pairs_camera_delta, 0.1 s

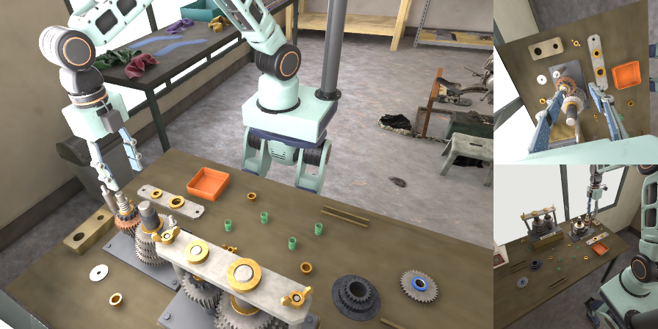R -283 17 688, 7 76 64, 49 -59 65, 62. Base. Camera 649, -7 -76 -64

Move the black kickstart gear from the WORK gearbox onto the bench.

position x=-8 y=+17 z=-26 rotation rx=-0.1 ry=+0.0 rz=+0.0 | base forward=+0 left=+0 turn_left=+0.0
